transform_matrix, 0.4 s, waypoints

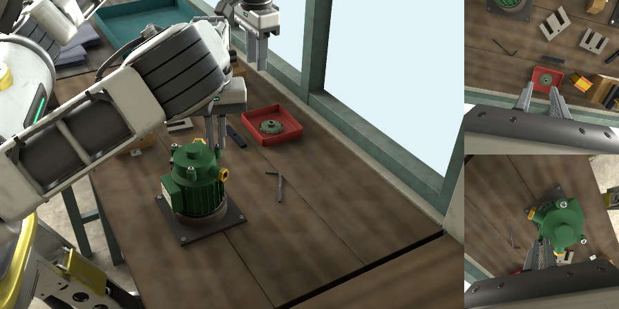R 368 122 157, 0 0 -100, -100 2 0, 8. L 476 322 216, 0 0 -100, -32 95 0, 34. Base. Camera 326 -605 679, 8 79 -60, 99 -12 -3
right matrix: -0.016 -1.000 0.001 0.368 -1.000 0.016 -0.001 0.122 0.001 -0.001 -1.000 0.157; gripper: 0.008
left matrix: -0.946 -0.324 0.002 0.476 -0.324 0.946 -0.001 0.322 -0.002 -0.001 -1.000 0.216; gripper: 0.034
base: 0.000 0.000 0.000

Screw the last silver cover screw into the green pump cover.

right matrix: -0.009 -1.000 0.002 0.368 -1.000 0.009 -0.001 0.122 0.001 -0.002 -1.000 0.157; gripper: 0.018
left matrix: -0.946 -0.324 0.002 0.476 -0.324 0.946 -0.001 0.322 -0.002 -0.001 -1.000 0.217
